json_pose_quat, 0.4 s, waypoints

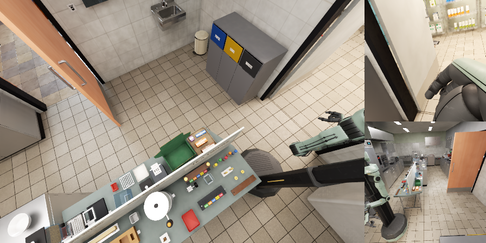R 314 -321 203, 70 32 -64, 42 -91 0, 50, tips 20 9 149, 20 103 150, 8 52 90, -13 49 80. Base. Camera -74 905 1353, 42 -3 -91, -15 -99 -4
{"arm": {"position": [0.314, -0.321, 0.203], "rotation": [0.092, -0.884, -0.197, -0.414], "gripper": 0.050, "thumb": [0.020, 0.009, 0.149], "index": [0.020, 0.103, 0.150], "middle": [0.008, 0.052, 0.090], "ring": [-0.013, 0.049, 0.080]}, "base": [0.000, 0.000, 0.000]}

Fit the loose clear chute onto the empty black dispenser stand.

{"arm": {"position": [0.315, -0.321, 0.203], "rotation": [0.091, -0.884, -0.196, -0.414], "thumb": [0.020, 0.008, 0.149], "middle": [0.008, 0.053, 0.089], "ring": [-0.013, 0.049, 0.079]}, "base": [-0.062, 0.002, -0.069]}
